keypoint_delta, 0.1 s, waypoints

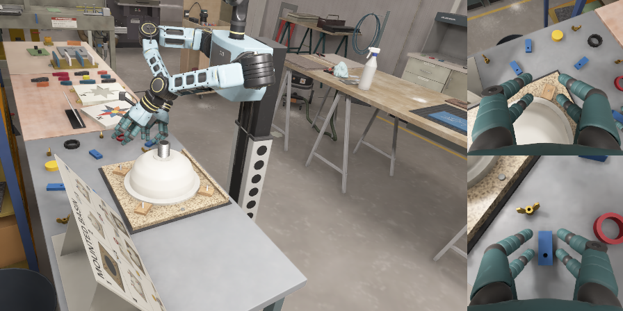R -265 686 1246, -24 83 -50, -90 0 43, 35, tips 19 -26 131, 19 26 131, -19 26 131, -19 -26 131. L -307 535 981, -61 79 -9, -14 0 99, 38, tips 18 27 131, 19 -27 131, -19 -27 131, -19 27 130. Base. Camera 712, 7 50 86, 99 -13 0

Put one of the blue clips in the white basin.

R499501501495499502505499498t500505500i500495500m500495500r500505500 L499499500502502496501502504t500500500i500500500m500500500r500500500 B500500500
